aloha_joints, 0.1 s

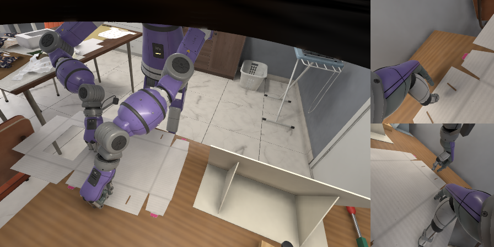R joints 60 43 -79 104 22 -49 59, 453 -92 10, -1 7 -100, 95 32 1, 74, tips 15 -15 122, 15 105 124, 6 43 75, -10 40 66. L joints 80 -1 -71 27 51 -47 9, 642 27 30, -11 14 -98, -92 37 15, 13, tips 15 -27 124, 15 -67 125, 6 -44 74, -10 -40 66. Torso joints 493. Base. Camera 874 281 607, -75 -10 -66, -21 97 10
[1.397, -0.021, -1.231, 0.479, 0.881, -0.819, 0.156, 0.14, 0.015, -0.027, 0.124, 0.015, -0.067, 0.125, 0.006, -0.044, 0.074, -0.010, -0.040, 0.066, 1.051, 0.754, -1.384, 1.807, 0.380, -0.859, 1.026, 0.77, 0.015, -0.015, 0.122, 0.015, 0.105, 0.124, 0.006, 0.043, 0.075, -0.010, 0.040, 0.066, 0.493, 0.000, 0.000, 0.000]

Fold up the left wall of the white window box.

[1.427, -0.150, -1.165, 0.195, 0.943, -0.722, -0.031, 0.14, 0.015, -0.027, 0.124, 0.015, -0.067, 0.125, 0.006, -0.044, 0.074, -0.010, -0.040, 0.066, 1.019, 0.738, -1.388, 1.772, 0.339, -0.843, 1.052, 0.62, 0.024, -0.011, 0.124, 0.014, 0.101, 0.125, 0.006, 0.043, 0.075, -0.010, 0.040, 0.066, 0.492, 0.000, 0.000, 0.000]
